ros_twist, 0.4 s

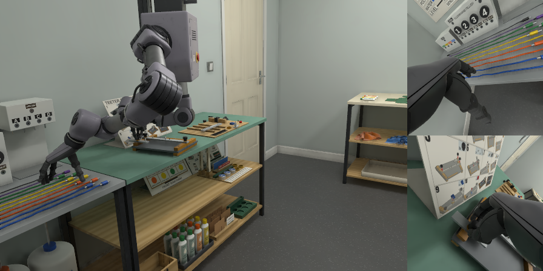R 304 -358 75, 0 1 -100, -18 -98 -1, 19, tips 14 30 124, 22 64 125, 5 63 125, -12 43 55, -28 40 51. L 320 390 133, 0 0 -100, -100 0 0, 96, tips 15 12 123, 26 -105 124, 5 -106 125, -16 -106 122, -40 -102 103. Base. Camera -267 1375 541, 11 -96 -26, -99 -10 -4

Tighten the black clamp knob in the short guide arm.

right_twist: {linear: {x: 0.001, y: -0.001, z: 0.001}, angular: {x: 0.00, y: 0.00, z: 0.61}}
right_gripper: {position: 0.022}
right_thumb: {thumb_x: -0.004, thumb_y: -0.015, thumb_z: 0.001}
right_index: {index_x: 0.000, index_y: 0.011, index_z: 0.002}
right_middle: {middle_x: 0.000, middle_y: 0.010, middle_z: 0.002}
right_ring: {ring_x: 0.000, ring_y: 0.000, ring_z: 0.000}
right_little: {little_x: 0.000, little_y: 0.000, little_z: 0.000}
left_twist: {linear: {x: 0.000, y: 0.000, z: 0.000}, angular: {x: 0.00, y: 0.00, z: 0.00}}
left_gripper: {position: 0.096}
left_thumb: {thumb_x: 0.000, thumb_y: 0.000, thumb_z: 0.000}
left_index: {index_x: 0.000, index_y: 0.000, index_z: 0.000}
left_middle: {middle_x: 0.000, middle_y: 0.000, middle_z: 0.000}
left_ring: {ring_x: 0.000, ring_y: 0.000, ring_z: 0.000}
left_little: {little_x: 0.000, little_y: 0.000, little_z: 0.000}
cmd_vel: {linear: {x: 0.000, y: 0.000}, angular: {z: 0.000}}
